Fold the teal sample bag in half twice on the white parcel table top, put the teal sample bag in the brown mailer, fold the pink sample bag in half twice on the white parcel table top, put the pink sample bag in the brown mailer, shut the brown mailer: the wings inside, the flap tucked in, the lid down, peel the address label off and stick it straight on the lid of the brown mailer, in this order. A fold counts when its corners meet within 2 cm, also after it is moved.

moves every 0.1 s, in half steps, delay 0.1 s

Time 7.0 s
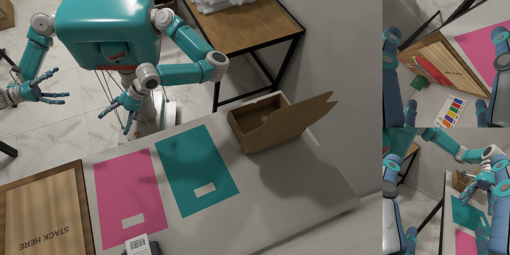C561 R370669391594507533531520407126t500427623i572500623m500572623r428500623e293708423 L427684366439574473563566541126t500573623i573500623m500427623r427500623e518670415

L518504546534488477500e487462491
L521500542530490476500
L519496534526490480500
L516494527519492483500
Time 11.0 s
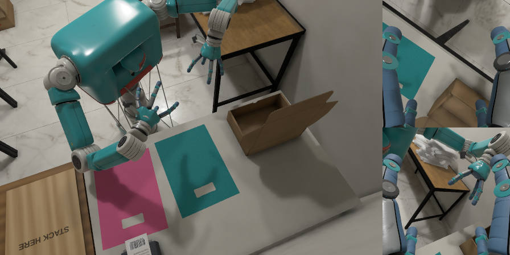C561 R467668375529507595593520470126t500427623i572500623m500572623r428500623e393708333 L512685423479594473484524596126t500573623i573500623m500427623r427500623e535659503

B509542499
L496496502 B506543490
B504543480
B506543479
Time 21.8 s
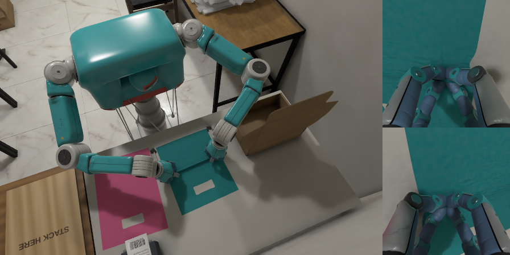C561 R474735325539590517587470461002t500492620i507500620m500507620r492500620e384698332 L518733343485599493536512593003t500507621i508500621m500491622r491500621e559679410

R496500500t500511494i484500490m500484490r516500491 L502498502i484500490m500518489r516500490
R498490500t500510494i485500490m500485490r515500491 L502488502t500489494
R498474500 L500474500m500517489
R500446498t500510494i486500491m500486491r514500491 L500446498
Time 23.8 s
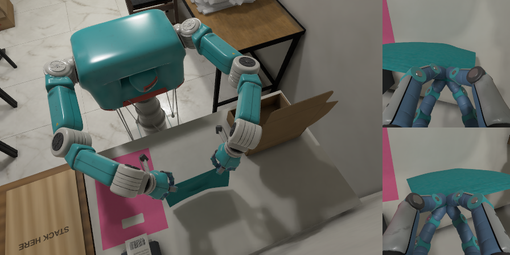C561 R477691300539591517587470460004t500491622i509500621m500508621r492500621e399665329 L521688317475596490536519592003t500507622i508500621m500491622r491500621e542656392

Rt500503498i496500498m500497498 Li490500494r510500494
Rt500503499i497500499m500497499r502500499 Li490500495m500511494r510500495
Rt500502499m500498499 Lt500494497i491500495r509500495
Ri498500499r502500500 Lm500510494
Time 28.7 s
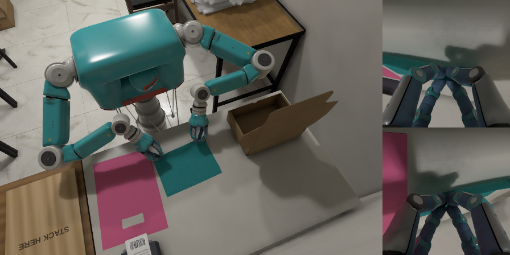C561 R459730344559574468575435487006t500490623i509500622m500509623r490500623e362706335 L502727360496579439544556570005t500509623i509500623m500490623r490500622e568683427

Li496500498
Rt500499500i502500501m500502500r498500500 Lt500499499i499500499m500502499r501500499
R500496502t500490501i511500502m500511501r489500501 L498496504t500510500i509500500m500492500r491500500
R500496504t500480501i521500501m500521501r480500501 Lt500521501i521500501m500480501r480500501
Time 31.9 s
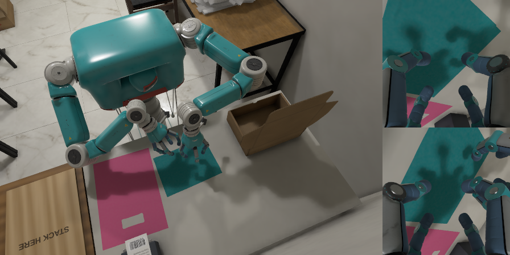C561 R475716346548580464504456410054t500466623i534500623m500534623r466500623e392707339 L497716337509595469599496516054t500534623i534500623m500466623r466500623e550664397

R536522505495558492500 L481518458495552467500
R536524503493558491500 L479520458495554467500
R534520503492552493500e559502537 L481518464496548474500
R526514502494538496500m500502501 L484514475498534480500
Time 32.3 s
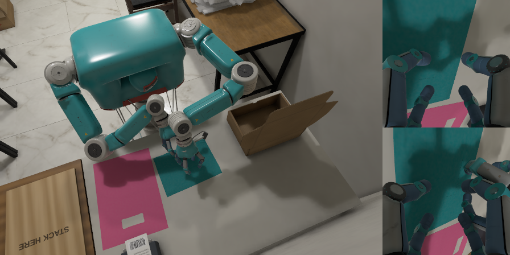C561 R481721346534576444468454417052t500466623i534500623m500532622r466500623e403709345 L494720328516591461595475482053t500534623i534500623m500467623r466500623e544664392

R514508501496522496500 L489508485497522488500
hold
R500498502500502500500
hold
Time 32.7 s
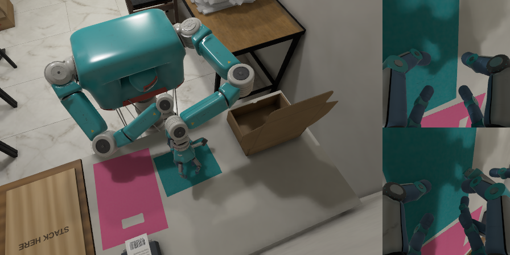C561 R484723346526574438455453424054t500466623i534500623m500534623r466500623e409709350 L493722325518589458590468470054t500534623i534500623m500466623r466500623e540664390

hold
R500510500500498500500 L504508502
R500522500 L508522503500498500500
R498532500500498500500 L510532501
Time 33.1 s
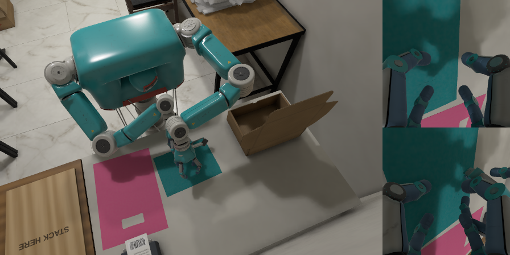C561 R484726346527574438456453424054t500466623i534500623m500534623r466500623e408710350 L494724325518589458590468471054t500534623i534500623m500466623r466500623e541666390

R500534500500498500500 L510534501500498500500e500514500
R500526500500498500500 L506526502
R500516500 L502514502
R498508502 L498506502
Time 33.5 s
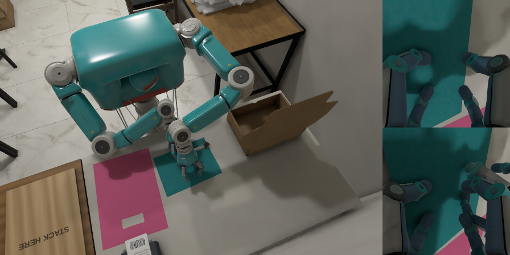C561 R484731346528574439457453423053t500467623i534500623m500534623r467500623e407713351 L495730325519589458590468472054t500534623i534500623m500466623r466500623e541668391

R498506500
Rt500497501r497500501
Rt500496501r496500501
hold
Rt500502501i496500500m500495500r502500501 Lt500495500i497500501m500503501r505500500
R498506500t500510501i488500500m500488500r510500501 L500504502t500487500i489500501m500511501r512500500
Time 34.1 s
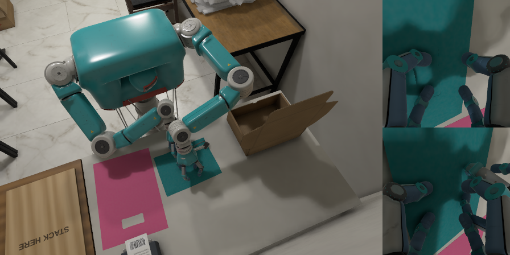C561 R484731346528574439457453423052t500469623i534500623m500534623r469500623e406713351 L495730325519589458590468471053t500534623i533500623m500467623r467500623e541668390

R498508502t500511501i488500500m500487500r511500501 L500506504t500487500i488500500m500511500r512500500
R498506502t500512500i487500500m500487500r511500500 L500506504t500487500i488500500m500512500r513500500
R500504504t500511500i487500500m500487500r512500500 L498504506t500488500i488500500m500512500r513500500
R498502504t500505500i491500500m500494500r505500500 L498502506t500494499i490500500m500510500r506500499
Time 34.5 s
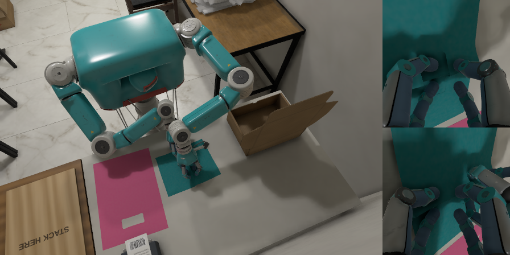C561 R484733346527574439457453423028t500481623i522500624m500522624r480500623e406713351 L495731325518589458590468471028t500520624i521500623m500478623r478500624e541669391

R498500504t500504500i493500499m500493499r505500500 L498502506t500495499i495500500m500505500r507500499
R498500504t500506497i491500495m500490495r508500496 L498500506t500494498i494500497m500506497r508500497
R498502506t500516491i479500486m500477486r521500487 L498500506t500486493i482500489m500518489r520500489
R498502506t500520487i473500480m500472480r527500480 Lt500485491i480500487m500520487r522500486
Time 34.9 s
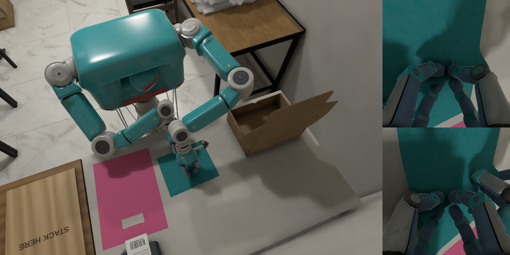C561 R483733347527574439457453423010t500489623i512500622m500512623r488500622e406714351 L494732326518589458590468471010t500511623i512500623m500488622r488500623e541669391

R500500506t500515490i480500486m500480486r522500485 L498498506t500489494i485500491m500515491r516500490
R498500504t500513492i483500489m500483489r519500488 L498498506t500491495i488500493m500512493r513500492
R498502506t500512493i484500490m500484490r517500489 L498500506t500492496i489500494m500510494r512500493
R498502506t500511493i486500491m500486491r516500490 L498500506t500493496i490500495m500510495r511500494
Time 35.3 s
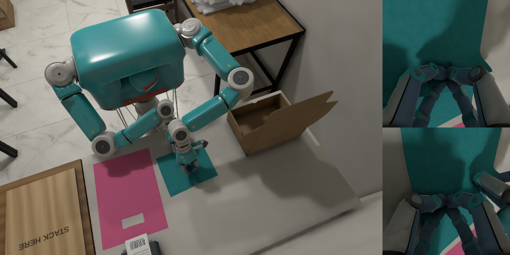C561 R483734348527574439457453423003t500491621i508500620m500507620r491500621e405715352 L494733327518589458590468471004t500508621i508500621m500491620r491500621e541670391

R498502506t500510494i487500492m500487492r515500491 L498500506i491500495m500509495r510500494
R498504506i488500493m500488493r514500492 L498500506t500494497i492500496m500508496r509500495
R498506506t500509495r513500492 Li493500496m500507496
Ri489500494m500489494r513500493 L500500504i492500496m500508496
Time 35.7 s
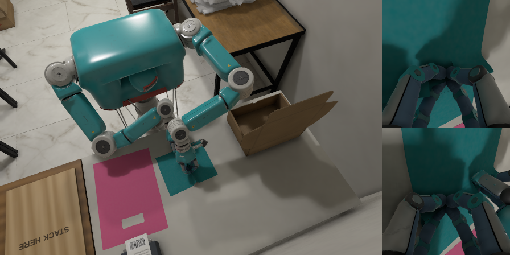C561 R483734348528574438457452423003t500491621i508500620m500507620r491500621e405715352 L494733328519589458590468471004t500508622i509500621m500491621r491500621e541670391

R498506504t500508495r512500493 L500502504
Rm500490494 Li493500496m500507496
Rt500508496i490500495 Lt500495497i493500497m500506497r508500496
Rm500490495r511500494 Li494500497
Rt500507496 Lr507500496
Ri491500495m500491495 L500500502
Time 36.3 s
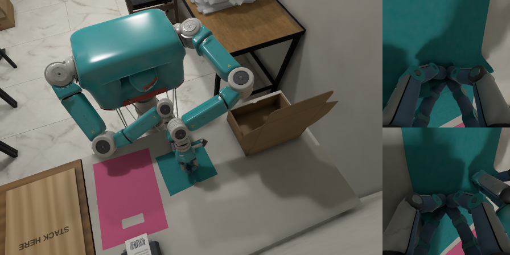C561 R483734349528574438457452424003t500491622i508500620m500508620r491500621e405715352 L494733329519589458590468472004t500509622i509500621m500491621r491500621e541670391

R498498502i492500496m500492496r510500495e500494496 L500492502
R498486502t500506497r509500495e502488494 L500482500
R500468502i493500496m500493496e508486495 L500464500
R500450502r509500495e515482493 L498450502
R500440502t500506497i493500497m500494497r508500496e519476491 L500440500
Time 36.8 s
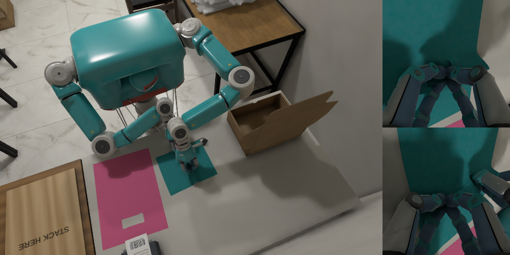C561 R482731349527574439457453423004t500491622i508500621m500508621r491500621e406713351 L494729329519589458590468471005t500509622i509500621m500491621r491500621e542667391

R500432502t500505497i494500497e520446474 L500432500t500495498
R500424502r507500496e520400447 L500424502
R498420502t500505498i495500498m500495498r507500497e519380443 L500420502
R498420502r506500497e515388459 L500420500m500506497
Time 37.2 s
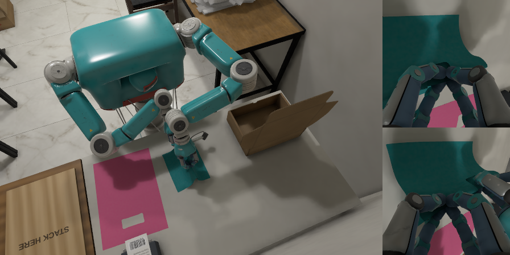C561 R483715349528574439457453423004t500491622i508500621m500508621r490500621e411693342 L493713329518589458590468471005t500509622i509500621m500491621r491500621e543657392

R498422502t500504498i496500498m500496498e514402475 L500422500t500496498i495500498m500505498r506500497
R500436502r506500498e507430485 L500438500
R500456502t500503499i499500500m500499500r504500499e505454492 L500456500i496500498m500504498r505500498
R500478502t500502499i501500500m500501500r503500499 L500476500t500497498
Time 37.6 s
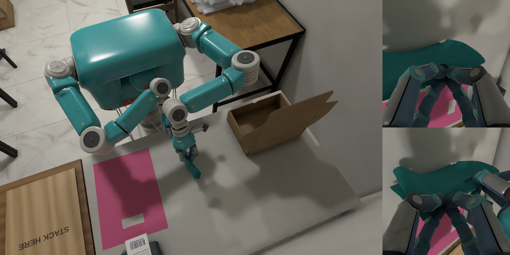C561 R482700349528574439457453423003t500490622i507500621m500507621r490500622e413677338 L493698329518589458590468471005t500509622i509500622m500490621r491500622e542650393

Rr502500499 Li497500498m500503498r504500498
R498496502t500502499i501500500m500501500 Lt500497499i497500499m500503499
Ri501500501m500501501r501500500
Rt500501500 Li496500498m500504498r505500498
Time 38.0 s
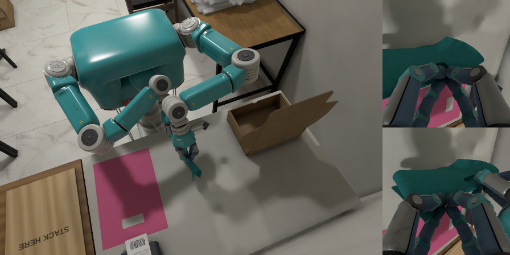C561 R482699349527574439457453423005t500490623i509500621m500508621r490500623e413676338 L494697329518589458590468471005t500509622i509500621m500490621r491500622e542649393

R500498502 Lm500504498
Lt500498499i498500499m500502499r503500499
Li499500500m500501500r502500499
Lt500499499r501500499
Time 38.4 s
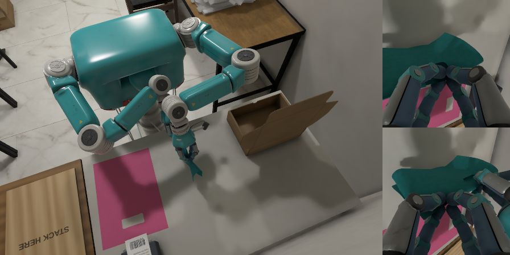C561 R482699349527574439457453423006t500490623i510500622m500509622r489500623e413676338 L493697329518589458590468471006t500509623i509500622m500490622r490500622e542649393

Li499500500m500500501r501500500
Rm500501500 Lt500499500i501500500
Lm500499500
Lr501500500
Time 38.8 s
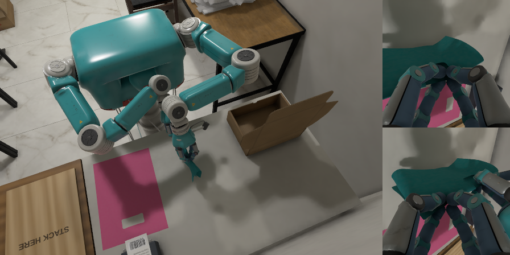C561 R482699349527574439457453423006t500490623i510500622m500509622r489500623e413676338 L493697329518589458590468471006t500509623i510500622m500490623r490500622e542649393

hold
Rr501500499
Lr500500499
hold
Rr501500500 Li500500501
Lr500500501
hold
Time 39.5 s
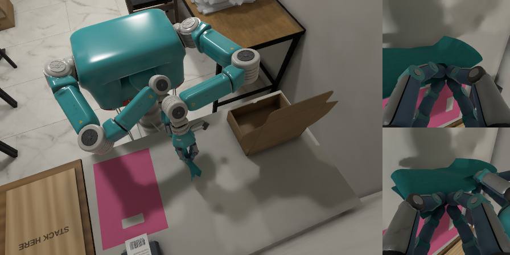C561 R482699349528574439457453423007t500490623i510500622m500510622r489500623e413676338 L493697329518589458590468471007t500509623i511500623m500489622r490500622e542649393

Ri501500500
Lr501500500
hold
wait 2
R500496502t500498500i502500501m500503501r498500500e500492498
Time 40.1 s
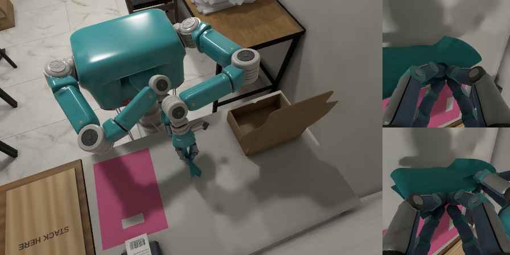C561 R482699349528574439457453423007t500490623i511500622m500510622r489500623e413676338 L493697329518589458590468471007t500509623i511500623m500489622r490500623e542649393

R500494502t500489501i511500502m500512502r489500501e498484496
Rt500480500i520500501m500521501r481500500e498482496
R498494502t500480500i520500500m500520500r480500500
R498494504t500487499e500480498
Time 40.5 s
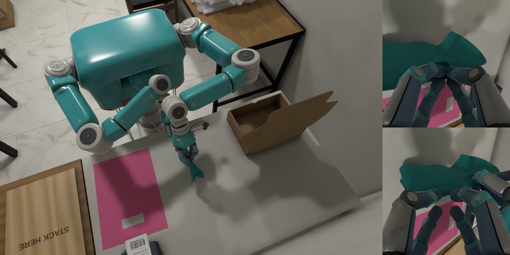C561 R482698349527574439457452423034t500476624i523500624m500523624r477500624e413673337 L493697329518589458590468471007t500509623i511500623m500489622r490500623e542649393

R498494504e500476498
R498492506e502480500
R495490510e502480500 L500496502
R486476523i501500500m500501500e502460500 L500488498
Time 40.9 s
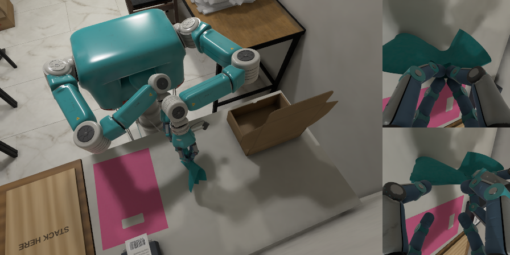C561 R482697350527574439457453423053t500467623i533500623m500533623r466500624e413668337 L493697329518589458590468471007t500509623i511500623m500489622r490500623e542649393

R475464534500498500500e500440500 L502480494500498500500
R458464527502492502500e475432486 L499478490496488502500
R441472505504486504500e448436474 L495482486492478505500
R428484474504478506500e409440461 L490486477485466509500
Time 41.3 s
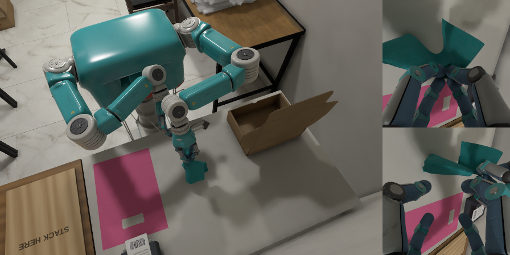C561 R477692355529574440459453422054t500467623i534500623m500534623r466500624e411658335 L494694327519589458592469475007t500509623i511500623m500489622r490500623e541648393

R423498454505470508500e379470452 L486492475481456513500
R420504444507468509500e363502455 L486494475481452515500
R418504443507468509500e356514467 L486492475481452515500
R420504444505466508500e353526480 L486496475481452513500
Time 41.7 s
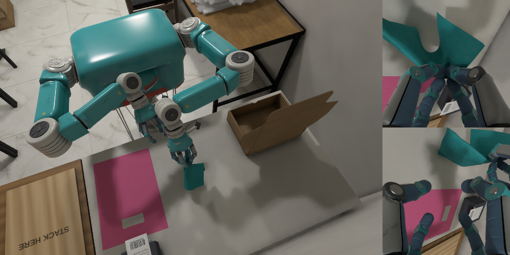C561 R458691345537579451482455413054t500467623i534500623m500534623r466500624e379652325 L491692321526585454597478513007t500509623i511500623m500489622r490500623e534649388

R420502444505466508500e356528497 L486494475479452512500
R420504442505468508500 L486494475479452514500
R422504442505468508500 L490494477481454515500
R424506446505468508500 L495500484483460513500
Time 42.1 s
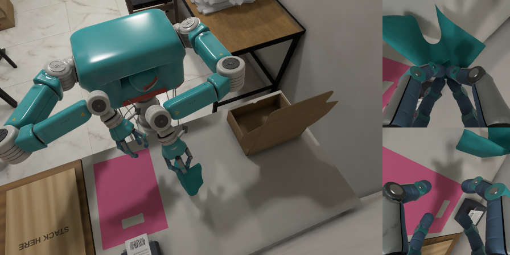C561 R443692334543583464504458409054t500467623i534500623m500534623r466500624e355656325 L489691315534581452589490545007t500509623i511500623m500489622r490500623e528650385

R426506446503470508500 L501504490483466511500
R432508448503472508500 L510508501485474507500
R436510453503472508500 L519514510488480505500
R439514457504474506500 L529520518490488505500
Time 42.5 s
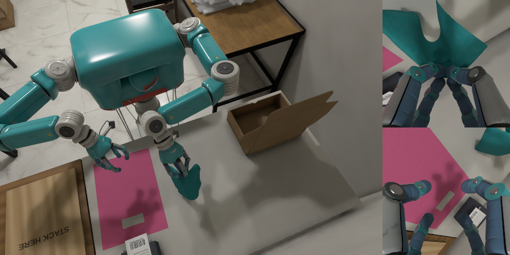C561 R425695321544587479530463412054t500467623i534500623m500534623r466500624e328657335 L490693313541578452573504569007t500509623i511500623m500489622r490500623e526654383

R443514459504476506500 L534524527492496503500
R449514462504478506500 L534528533
R455512466502480506500 L533530537496500500500
R462510473502484504500 L529532540e542512523
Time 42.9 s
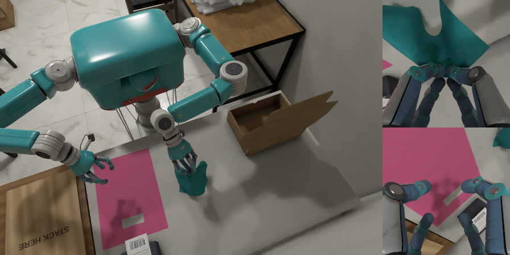C561 R414698313544589488545467417054t500467623i534500623m500534623r466500624e322657339 L497698318541576450570509571007t500509623i511500623m500489622r490500623e533657386

R472508480502486504500 L525534544498500500500
R481504488 L518538548
R489500493500496502500 L512540549
L510542553502500500500
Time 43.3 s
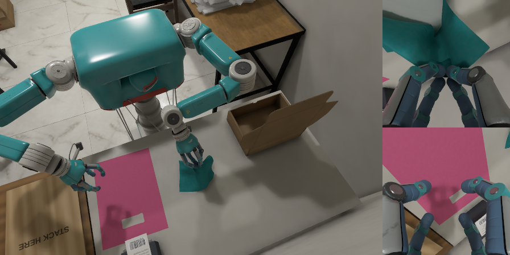C561 R408701308542591494554470421054t500467623i534500623m500534623r466500624e320658341 L502707327541575448570511571007t500509623i511500623m500489622r490500623e542660391

L508542555504500500500
R500498502 L508544555
L508544553502500500500
L508544553504500500500
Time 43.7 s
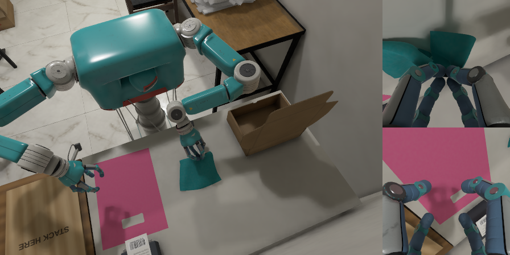C561 R407701308542591494554470422054t500467623i534500623m500534623r466500624e320658341 L504718340541576450570509571007t500509623i511500623m500489622r490500623e548667396

L506542553
L505532543
L503522532502500500500
L503510516
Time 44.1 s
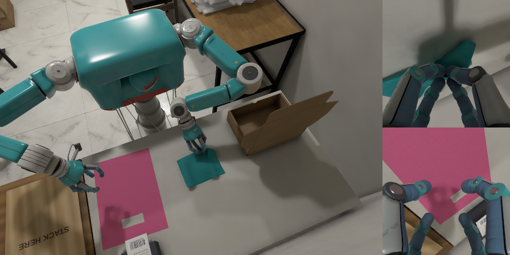C561 R407701308542591494554470422054t500467623i534500623m500534623r466500624e320658341 L506727350541577451570508571007t500509623i511500623m500489622r490500623e551672399

hold
hold
hold
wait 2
L498496504t500501500i502500500m500499501r499500500
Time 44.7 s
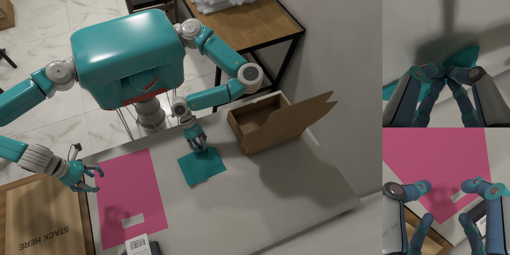C561 R407701308542591494554470422054t500467623i534500623m500534623r466500624e320658341 L506728351541577451570508571007t500509623i511500623m500489622r490500623e551673399

Lt500509500i508500500m500492501r492500500
L500496504t500517500i515500500m500485501r485500500
Lt500517500i516500500m500484500r483500500e502492500
L500494504
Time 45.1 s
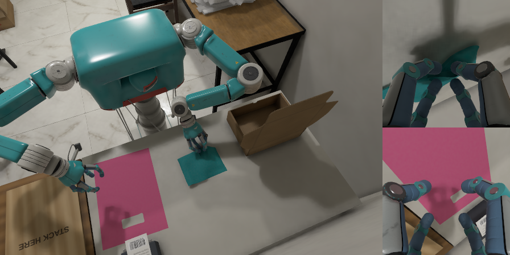C561 R407701308542591494554470422054t500467623i534500623m500534623r466500624e320658341 L506728352541577451570508571027t500521623i520500623m500480623r481500623e551673399

L500492504t500505500
L502492506
L502492506
L500492504
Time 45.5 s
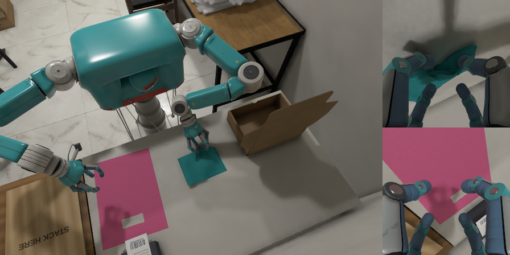C561 R407701308542591494554470422054t500467623i534500623m500534623r466500624e320658341 L506727352541577451570508571044t500528623i528500623m500471623r471500623e551671399

L500490504504498500500
L500480502512498499500
L502468500520500496500
L500454498531502494500e485450485
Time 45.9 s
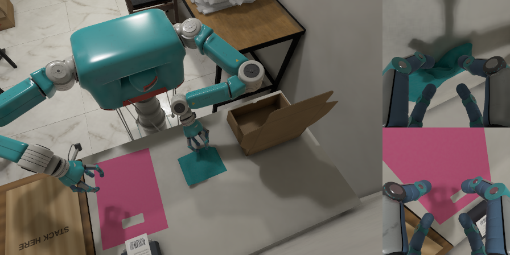C561 R407701308542591494554470422054t500467623i534500623m500534623r466500624e320658341 L506724353542580457569503572044t500528623i528500623m500471623r471500623e551670399

L500446496539500495500e481434482
Re500494502 L498450496534500497500e479440486
L498466500524500498500e481454488
L500482502512500499500
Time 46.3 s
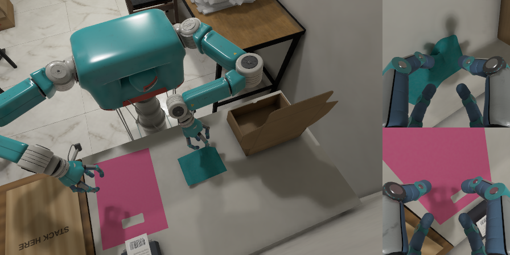C561 R407701308542591494554470422054t500467623i534500623m500534623r466500624e319657341 L506713353544587479570482569044t500528623i528500623m500471623r471500623e546655395

hold
hold
hold
L500498502500510496500
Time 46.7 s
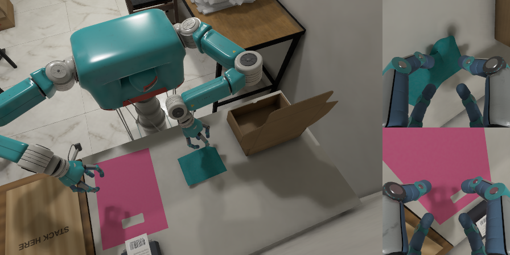C561 R407701308542591494554470422054t500467623i534500623m500534623r466500624e319657341 L506713353544588480570481569044t500528623i528500623m500471623r471500623e546654395

L498498502500524494500
L498500500501540492500
L498502502501552488500
L498502502501558486500
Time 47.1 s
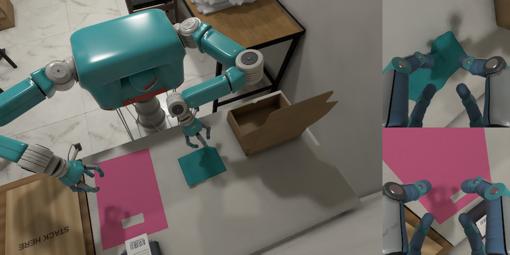C561 R407701308542591494554470422054t500467623i534500623m500534623r466500624e319657341 L506713352543586471582476552044t500528623i528500623m500471623r471500623e547654396

L496502502501560486500
L496508502503560486500
L496514502503558488500
L498520502501558488500
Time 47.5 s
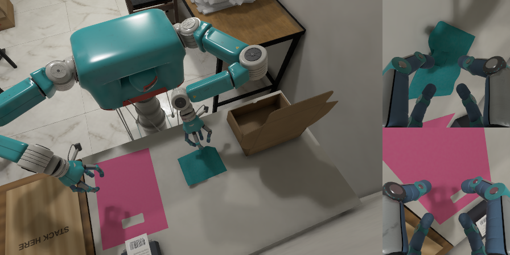C561 R407701308542591494554470422054t500467623i534500623m500534623r466500624e319657341 L505715352535582455593466510044t500528623i528500623m500471623r471500623e551652400

L498524502501556488500e522498524
L498520502501544490500e515500517
L498512502501530492500
L500504502500516496500
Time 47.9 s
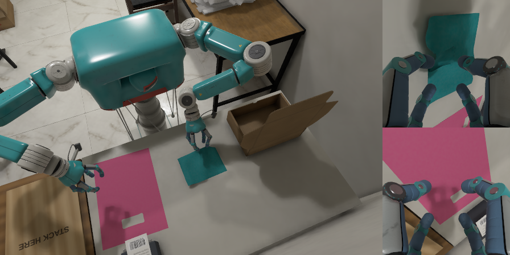C561 R407701308542591494554470422054t500467623i534500623m500534623r466500624e319658341 L505720351523580444588458476044t500528623i528500623m500471623r471500623e555653404

hold
hold
hold
L502516498504498502500t500498499i497500499m500503499r504500499
L504534494506496502500t500493498i491500497m500509497r510500497
